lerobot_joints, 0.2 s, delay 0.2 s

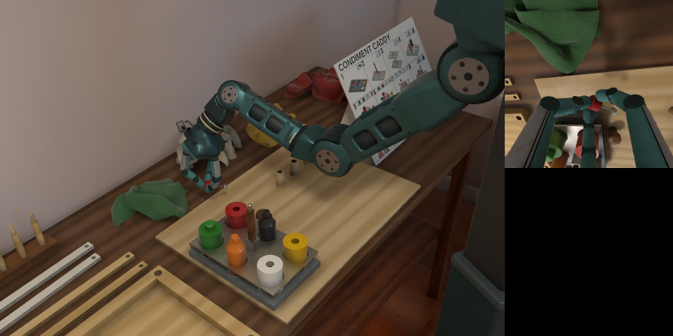R joints -34 38 73 33 -78 138, 497 370 89, -3 11 -99, -18 -98 -10, 13, tips 0 -5 146, 18 10 152, -15 9 151. Torso joints 665. Base. Camera -532 614 887, 76 -28 -59, -37 -93 -5
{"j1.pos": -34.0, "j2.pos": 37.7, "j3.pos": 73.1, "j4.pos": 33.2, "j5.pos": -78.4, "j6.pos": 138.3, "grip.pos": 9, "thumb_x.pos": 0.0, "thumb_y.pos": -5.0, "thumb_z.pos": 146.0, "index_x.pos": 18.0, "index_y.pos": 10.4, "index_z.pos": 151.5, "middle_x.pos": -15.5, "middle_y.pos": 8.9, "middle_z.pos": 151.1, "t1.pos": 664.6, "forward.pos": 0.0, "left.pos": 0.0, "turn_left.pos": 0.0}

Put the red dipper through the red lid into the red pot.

{"j1.pos": -28.1, "j2.pos": 31.7, "j3.pos": 85.7, "j4.pos": 50.0, "j5.pos": -80.3, "j6.pos": 134.9, "grip.pos": 0, "thumb_x.pos": 0.0, "thumb_y.pos": -3.4, "thumb_z.pos": 144.9, "index_x.pos": -1.9, "index_y.pos": -0.6, "index_z.pos": 140.6, "middle_x.pos": 4.5, "middle_y.pos": -2.1, "middle_z.pos": 139.6, "t1.pos": 664.6, "forward.pos": -0.2, "left.pos": 0.0, "turn_left.pos": 0.0}
